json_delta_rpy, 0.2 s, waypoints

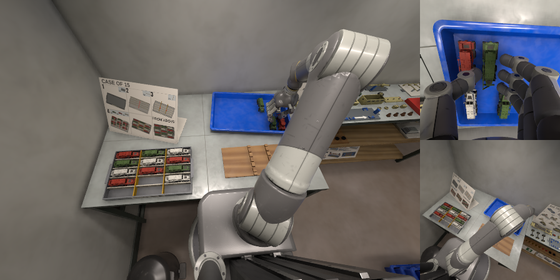R 582 -274 84, 1 3 -100, 14 99 3, 29, tips 0 -27 176, 30 25 178, 0 25 178, -30 25 179. Base. Head -5 57. Camera 9 151 770, 54 -4 -84, -8 -100 0

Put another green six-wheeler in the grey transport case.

{"arm": {"position": {"x": -1.1, "y": 0.1, "z": -12.5}, "rotation": {"roll": 0.0, "pitch": 0.0, "yaw": 0.2}, "thumb": {"thumb_x": 0.0, "thumb_y": -0.3, "thumb_z": 0.3}, "index": {"index_x": 0.0, "index_y": -0.7, "index_z": -0.1}, "middle": {"middle_x": 0.0, "middle_y": -0.7, "middle_z": -0.1}, "ring": {"ring_x": 0.0, "ring_y": -0.2, "ring_z": 0.0}}}
